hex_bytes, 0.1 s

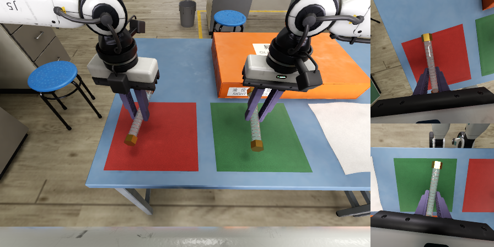R 188 371 287, 0 100 0, -99 0 15, 22. L -123 371 290, 0 100 0, 99 0 -15, 22. Base. Head 0 55. Camera 461, 0 82 57, 100 0 0

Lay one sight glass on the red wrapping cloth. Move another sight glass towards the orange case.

7FC7F38627FF80378FDCA8008118678007FA77DDCE800800800800800
